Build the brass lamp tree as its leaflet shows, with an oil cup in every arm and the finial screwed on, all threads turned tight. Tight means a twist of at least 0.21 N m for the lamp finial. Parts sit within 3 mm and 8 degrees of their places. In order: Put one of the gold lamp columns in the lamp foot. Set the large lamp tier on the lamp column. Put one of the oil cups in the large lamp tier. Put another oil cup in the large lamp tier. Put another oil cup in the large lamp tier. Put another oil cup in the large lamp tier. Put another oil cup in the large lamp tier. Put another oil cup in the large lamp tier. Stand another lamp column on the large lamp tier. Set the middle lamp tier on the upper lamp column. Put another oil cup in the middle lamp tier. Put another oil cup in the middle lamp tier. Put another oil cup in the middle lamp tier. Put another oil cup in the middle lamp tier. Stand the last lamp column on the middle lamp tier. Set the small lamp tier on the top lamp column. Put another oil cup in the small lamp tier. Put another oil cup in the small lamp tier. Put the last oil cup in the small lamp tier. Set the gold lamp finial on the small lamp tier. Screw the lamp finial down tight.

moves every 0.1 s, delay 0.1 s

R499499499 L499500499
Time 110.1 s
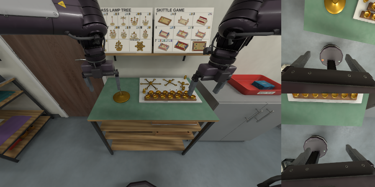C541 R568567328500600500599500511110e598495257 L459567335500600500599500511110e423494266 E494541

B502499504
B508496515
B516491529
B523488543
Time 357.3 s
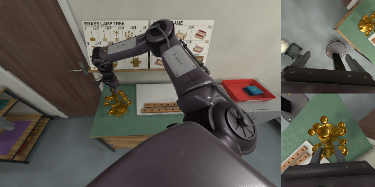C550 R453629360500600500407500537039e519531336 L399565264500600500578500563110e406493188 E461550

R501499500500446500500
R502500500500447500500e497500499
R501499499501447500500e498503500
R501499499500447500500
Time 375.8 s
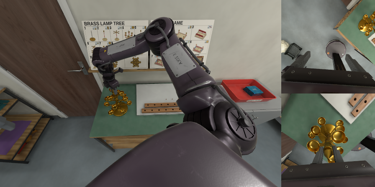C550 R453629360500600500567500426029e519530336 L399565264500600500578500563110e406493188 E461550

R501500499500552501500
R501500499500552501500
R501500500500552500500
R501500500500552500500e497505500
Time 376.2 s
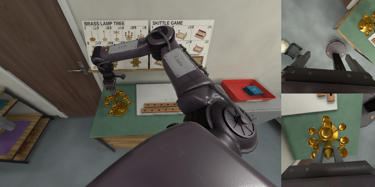C550 R453629360500600500493500400029e521536338 L399565264500600500578500563110e406493188 E461550

R501500500500552501500
R501500500500552501500e496500499
R501500501500552500500
R501500501500552500500e497501499
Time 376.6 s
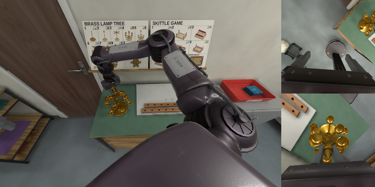C550 R453629360500600500424500436029e521537339 L399565264500600500578500563110e406493188 E461550

R501500501500552500500
R502500501500552500500e497500499
R502500501500552500500e497499499
R502500501501552500500e497500499
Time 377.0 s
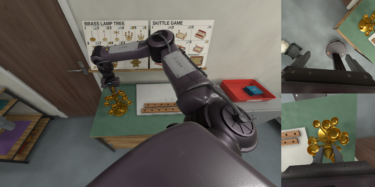C550 R453629360500600500402500520029e521538339 L399565264500600500578500563110e406493188 E461550

R502500501501553500500e497500499
R503500501500553500500e496500499
R503500501500552500500e497500499
R503500501500552500500e498503500
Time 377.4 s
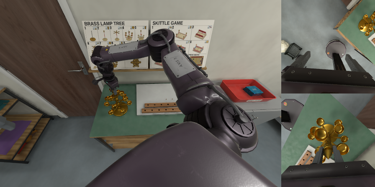C550 R452629360500600500438500579029e521538339 L399565264500600500578500563110e406493188 E461550

R503500500500552500500e496500499
R503500500500552500500
R503500500500552500500e497501499
R503500500500547500500
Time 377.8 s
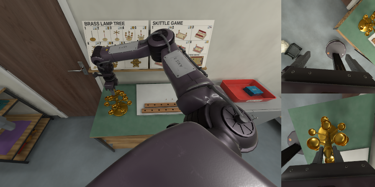C550 R452629360500600500513500599029e521538339 L399565264500600500578500563110e406493188 E461550

R503500499500528500500
hold
R503500499
hold
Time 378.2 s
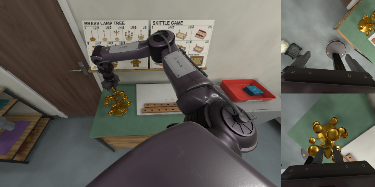C550 R452629360500600500554500584029e521538339 L399565264500600500578500563110e406493188 E461550

R503500499500505500500
R503500499500520500500e495496498
R503500499500535500500
R503500499500541500500e497505500
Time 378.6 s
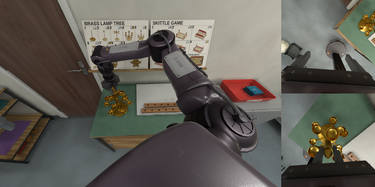C550 R453629360499600500564500577029e521538339 L399565264500600500578500563110e406493188 E461550

R503500499499543500500
R502500500499543500500
R502500500500538500500
R502500500500522500500
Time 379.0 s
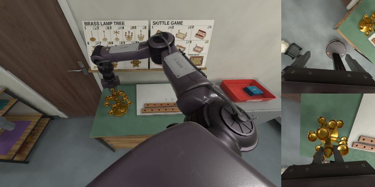C550 R453629360500600500597500525029e522541340 L399565264500600500578500563110e406493188 E461550

R502500500500509500500
hold
hold
R502500500500501500515
